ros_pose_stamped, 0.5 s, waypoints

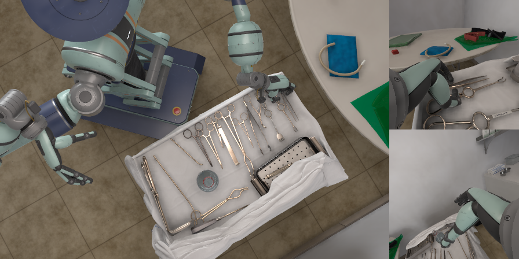R 161 -387 518, 82 15 -55, 17 -99 -2, 96, tips 15 -12 123, 21 106 124, 4 106 125, -13 107 122. L 686 -2 4, 39 -32 -86, -71 -70 -7, 12, tips 17 -28 106, 18 -66 107, 6 -43 74, -10 -40 66. Camera 421 -332 1525, -2 8 -100, 97 26 0
right_pose: {position: {x: 0.1614, y: -0.3870, z: 0.5179}, orientation: {x: -0.878, y: -0.069, z: -0.470, w: 0.051}}
right_gripper: {position: 0.0960}
right_thumb: {thumb_x: 0.0149, thumb_y: -0.0120, thumb_z: 0.1231}
right_index: {index_x: 0.0211, index_y: 0.1056, index_z: 0.1242}
right_middle: {middle_x: 0.0039, middle_y: 0.1063, middle_z: 0.1253}
right_ring: {ring_x: -0.0126, ring_y: 0.1067, ring_z: 0.1216}
left_pose: {position: {x: 0.6856, y: -0.0017, z: 0.0036}, orientation: {x: 0.886, y: -0.382, z: 0.253, w: 0.072}}
left_gripper: {position: 0.0120}
left_thumb: {thumb_x: 0.0175, thumb_y: -0.0280, thumb_z: 0.1064}
left_index: {index_x: 0.0176, index_y: -0.0665, index_z: 0.1074}
left_middle: {middle_x: 0.0063, middle_y: -0.0434, middle_z: 0.0741}
left_ring: {ring_x: -0.0100, ring_y: -0.0404, ring_z: 0.0663}

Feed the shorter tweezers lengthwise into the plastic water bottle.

right_pose: {position: {x: 0.1615, y: -0.3870, z: 0.5180}, orientation: {x: -0.878, y: -0.070, z: -0.471, w: 0.051}}
left_pose: {position: {x: 0.6855, y: -0.0017, z: 0.0002}, orientation: {x: 0.886, y: -0.382, z: 0.254, w: 0.071}}
left_gripper: {position: 0.0048}
left_thumb: {thumb_x: 0.0174, thumb_y: -0.0331, thumb_z: 0.1063}
left_index: {index_x: 0.0176, index_y: -0.0615, index_z: 0.1074}
left_middle: {middle_x: 0.0058, middle_y: -0.0435, middle_z: 0.0743}
left_ring: {ring_x: -0.0100, ring_y: -0.0405, ring_z: 0.0659}
